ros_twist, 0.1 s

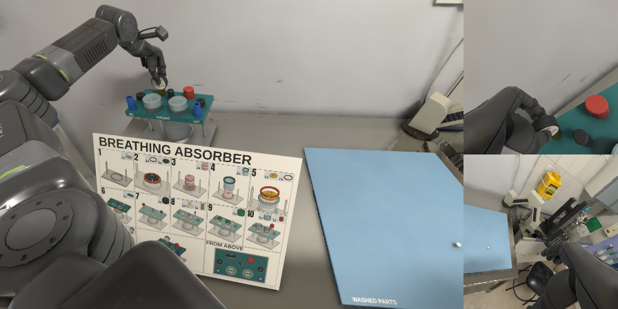R 363 -388 483, 0 0 -100, 100 0 0, 96, tips 15 -12 123, 21 106 124, 4 106 125, -13 107 122, -28 104 102. L 421 704 207, 3 -1 -100, -83 -55 -2, 11, tips 16 -30 124, 22 -57 126, 7 -56 125, -10 -43 56, -22 -42 51. Base. Head 41 45. Camera 50 53 552, 53 47 -71, 66 -75 0

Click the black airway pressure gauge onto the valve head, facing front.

right_twist: {linear: {x: 0.000, y: 0.000, z: 0.000}, angular: {x: 0.00, y: 0.00, z: 0.00}}
right_gripper: {position: 0.096}
right_thumb: {thumb_x: 0.000, thumb_y: 0.000, thumb_z: 0.000}
right_index: {index_x: 0.000, index_y: 0.000, index_z: 0.000}
right_middle: {middle_x: 0.000, middle_y: 0.000, middle_z: 0.000}
right_ring: {ring_x: 0.000, ring_y: 0.000, ring_z: 0.000}
right_little: {little_x: 0.000, little_y: 0.000, little_z: 0.000}
left_twist: {linear: {x: 0.000, y: 0.000, z: 0.010}, angular: {x: 0.00, y: 0.00, z: 0.00}}
left_gripper: {position: 0.000}
left_thumb: {thumb_x: 0.000, thumb_y: 0.000, thumb_z: 0.000}
left_index: {index_x: 0.000, index_y: 0.000, index_z: 0.000}
left_middle: {middle_x: 0.000, middle_y: 0.000, middle_z: 0.000}
left_ring: {ring_x: 0.000, ring_y: 0.000, ring_z: 0.000}
left_little: {little_x: 0.000, little_y: 0.000, little_z: 0.000}
cmd_vel: {linear: {x: 0.000, y: 0.000}, angular: {z: 0.00}}
head: {pan: 0.00, tilt: 0.00}
